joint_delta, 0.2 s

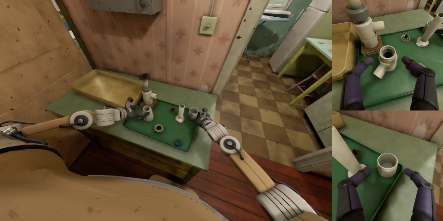R joints 31 2 -49 66 -2 -30 118, 562 6 59, 73 43 -53, 51 -86 0, 79, tips 0 -48 146, 0 47 147. L joints -1 60 -28 122 -11 -39 153, 432 314 117, 77 -19 -60, -24 -97 0, 66, tips 0 42 146, 0 -41 147. Torso joints 560. Base. Head 21 50. Camera 89 30 625, 60 23 -77, 36 -93 0

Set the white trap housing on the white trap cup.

R504496500488500506500501t500499500i500501500 L503495498496499500497500i500500500 B500500500
